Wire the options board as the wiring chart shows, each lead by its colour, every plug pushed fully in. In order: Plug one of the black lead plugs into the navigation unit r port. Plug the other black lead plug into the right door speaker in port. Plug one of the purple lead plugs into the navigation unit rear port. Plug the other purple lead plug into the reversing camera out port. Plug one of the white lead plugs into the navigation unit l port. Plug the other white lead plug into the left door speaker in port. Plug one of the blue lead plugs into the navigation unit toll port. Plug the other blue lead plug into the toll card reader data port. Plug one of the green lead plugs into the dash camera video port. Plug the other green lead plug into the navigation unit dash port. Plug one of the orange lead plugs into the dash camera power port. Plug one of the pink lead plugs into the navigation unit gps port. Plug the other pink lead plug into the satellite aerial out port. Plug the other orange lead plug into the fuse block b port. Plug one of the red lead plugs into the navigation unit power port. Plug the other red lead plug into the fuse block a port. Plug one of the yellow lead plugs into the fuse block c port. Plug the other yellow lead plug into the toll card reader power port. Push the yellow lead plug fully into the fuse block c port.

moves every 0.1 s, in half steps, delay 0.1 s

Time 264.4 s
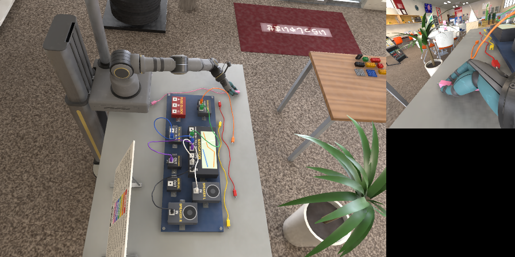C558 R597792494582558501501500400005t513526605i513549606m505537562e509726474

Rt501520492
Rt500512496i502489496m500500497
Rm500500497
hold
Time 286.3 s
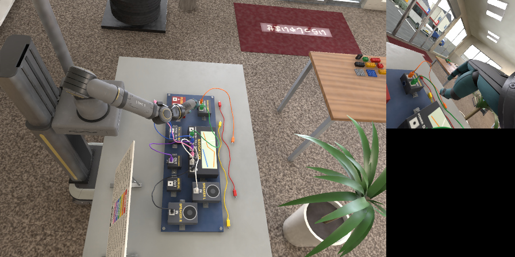C558 R526739422533588534575454548016t513519604i513559605m506536563e428667389

R405552577522492536500e491492509
R409562575527492541500
R412572572529492546500
R417580570529494551500
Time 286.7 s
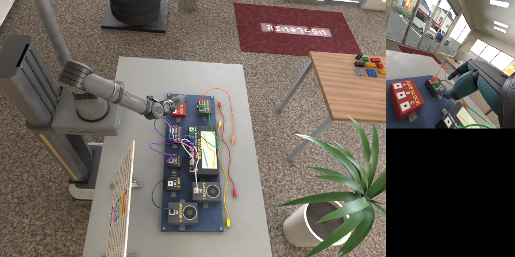C558 R511746433517588545580461546016t513519604i513559605m506536563e426665391

R420588566529494555500
R425592562530494559500
R428596560529494560500
R434600553526494559500e577572466
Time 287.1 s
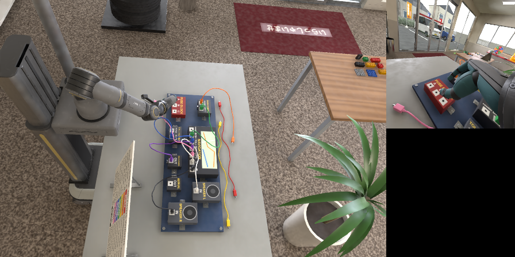C558 R498758444493581558587477543016t513519604i513559605m506536563e432669387

R444602547522496554500
R460596533516498541500
R476584519510498526500
R487558510
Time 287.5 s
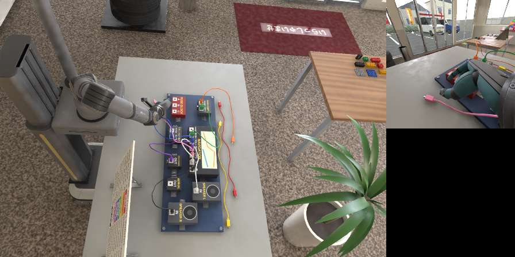C558 R489773452470567568590496544016t513519604i513559605m506536563e443680382

hold
hold
hold
hold
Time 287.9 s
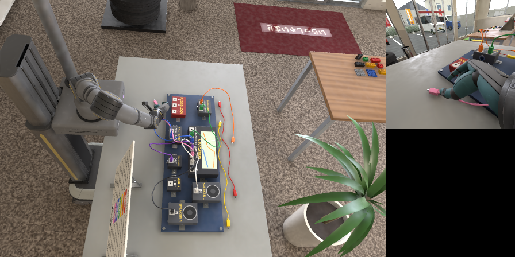C558 R487780453466564569590500544016t513519604i513559605m506536563e447687380

R502500499
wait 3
R493514518500498500500
R483532536499494498500
R475546553499492498500e524564481
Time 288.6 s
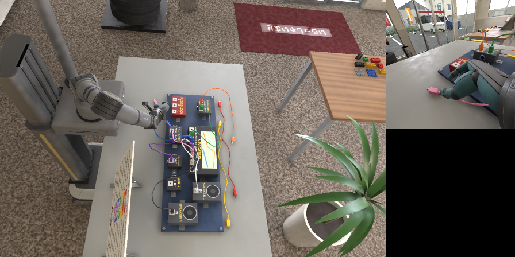C558 R487781454466564568590500544016t513519604i513559605m506536563e448687380

R472554556497490499500e525574478
R477552547e522574481
R482548534
R491534519
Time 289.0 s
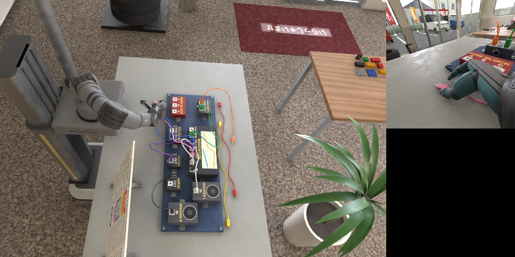C558 R483788461463565567588500548016t513519604i513559605m506536563e451697377

hold
hold
Rt500503500i500498500
R500500500t500505500i500496500
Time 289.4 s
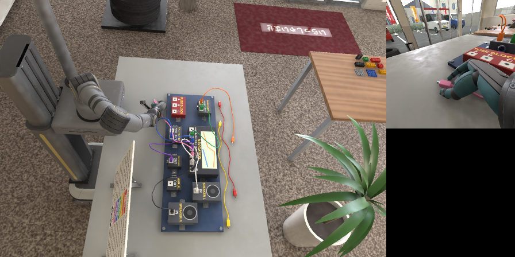C558 R482792464463565566587500549016t513520604i513559605m506536563e453702376

hold
Rt500504500i500496500
Rt500504500i500496500
Rt500504500i500496500
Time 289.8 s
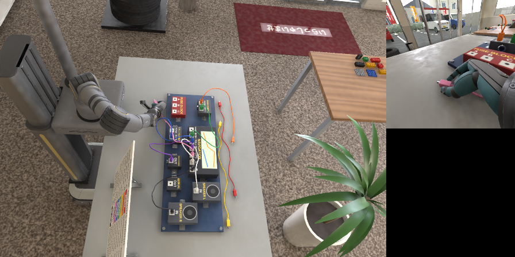C558 R482792464463565566587500549008t513525604i513555605m506536563e453702376

Rt500504500i500496500
Rt499504500i500496500
Rt500504499i501496499
Rt501514495i502487495m500500498
Rt502523490i504478490m500500497
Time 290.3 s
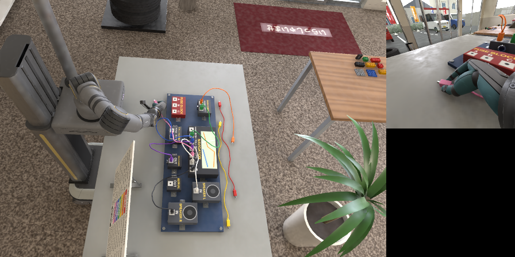C558 R482792464463565566587500549004t513528605i513551606m506536563e453702376

Rt503525488i505476488
Rt503525488i505475488m500500497
Rt503524489m500500497
hold
